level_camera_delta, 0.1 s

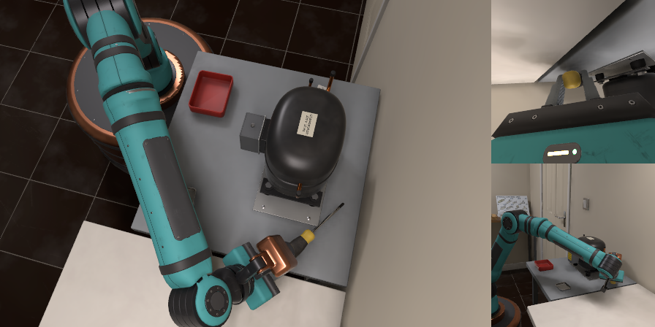R 51 834 112, 65 65 40, -52 0 85, 31. Camera 864, -2 93 37, 100 3 0

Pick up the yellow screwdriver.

R450502514500545501497
